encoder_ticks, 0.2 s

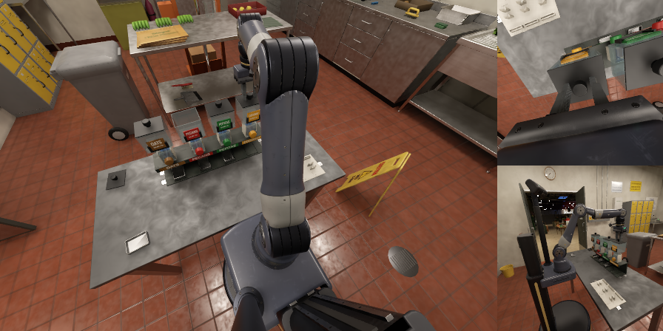R joints 14 37 54 0 89 -14, 575 -128 341, 0 0 -100, -1 100 0, 38. Torso joints 558. Base. Head -24 56. Camera 6 125 751, 51 -22 -83, -40 -92 0
2207,2468,2665,2047,3058,1883,38,558,0,0,2048,1780,2687

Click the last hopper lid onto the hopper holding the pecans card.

2208,2468,2663,2048,3061,1883,38,558,0,0,2048,1781,2687
